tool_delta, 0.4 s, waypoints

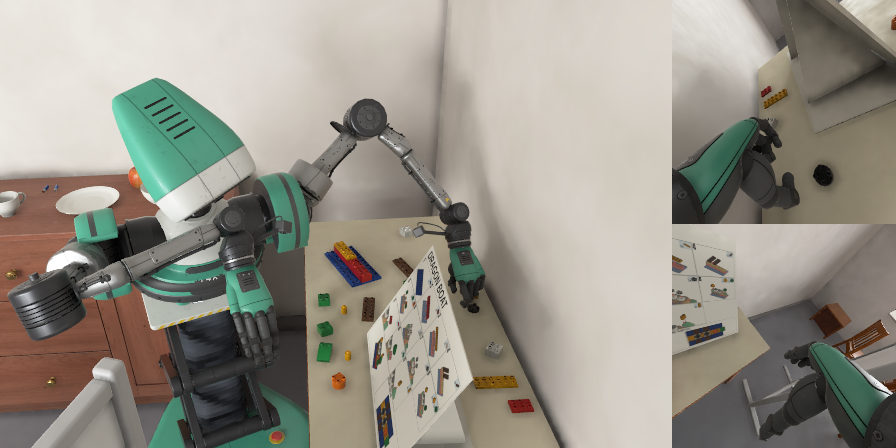R -153 725 839, 0 100 0, 42 0 -91, 96, tips 15 -12 123, 21 106 124, 4 106 125, -13 107 122, -28 104 102. L 295 918 1185, 0 100 1, -22 -1 97, 25, tips 16 -19 107, 17 -75 108, 6 -44 74, -10 -40 66, -21 -39 60. Base. Camera 1700, -1 50 87, 100 2 0

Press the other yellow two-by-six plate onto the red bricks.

R500501501500500500500 L492339529500496517501t500500500i500500500m500500500r500500499l499500499 B500500500
